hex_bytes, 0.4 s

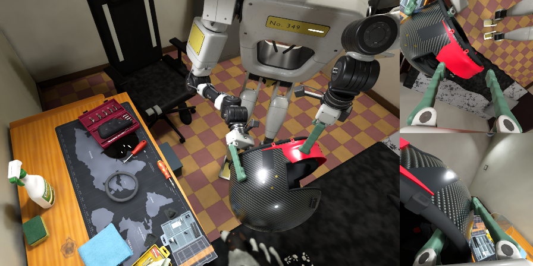R 184 722 364, 7 10 -99, -84 -53 -11, 28. L 372 593 445, 4 100 3, 56 -5 83, 106. Camera 1022, 3 80 60, 100 -4 0

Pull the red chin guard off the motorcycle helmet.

7569227E17F3809843FFF76688C8548BD9FF517242
